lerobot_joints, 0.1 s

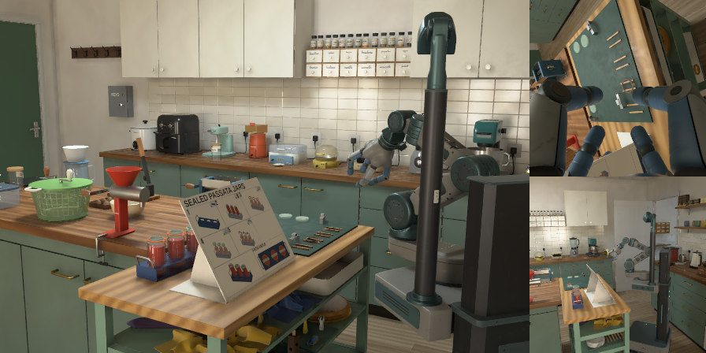R joints -16 0 -65 137 2 66 -139, 427 101 270, 65 17 -74, -71 50 -50, 57, tips 0 -38 158, 38 0 157, 0 38 157, -37 0 158. Torso joints 579. Base. Camera -1202 940 578, 94 -29 -17, -29 -96 1
{"j1.pos": -16.3, "j2.pos": -0.1, "j3.pos": -65.0, "j4.pos": 137.4, "j5.pos": 2.0, "j6.pos": 65.5, "j7.pos": -139.0, "grip.pos": 36, "thumb_x.pos": 0.0, "thumb_y.pos": -38.2, "thumb_z.pos": 157.6, "index_x.pos": 37.5, "index_y.pos": 0.0, "index_z.pos": 157.4, "middle_x.pos": 0.0, "middle_y.pos": 37.8, "middle_z.pos": 157.3, "ring_x.pos": -37.5, "ring_y.pos": 0.0, "ring_z.pos": 157.6, "t1.pos": 578.6, "forward.pos": 0.0, "left.pos": 0.0, "turn_left.pos": 0.0}

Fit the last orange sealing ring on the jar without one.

{"j1.pos": -16.3, "j2.pos": 0.0, "j3.pos": -64.9, "j4.pos": 137.4, "j5.pos": 2.0, "j6.pos": 65.5, "j7.pos": -139.1, "grip.pos": 35, "thumb_x.pos": 0.0, "thumb_y.pos": -37.9, "thumb_z.pos": 158.1, "index_x.pos": 38.2, "index_y.pos": 0.0, "index_z.pos": 156.9, "middle_x.pos": 0.0, "middle_y.pos": 37.9, "middle_z.pos": 157.8, "ring_x.pos": -37.8, "ring_y.pos": 0.0, "ring_z.pos": 157.1, "t1.pos": 578.6, "forward.pos": 26.8, "left.pos": 1.4, "turn_left.pos": 6.4}
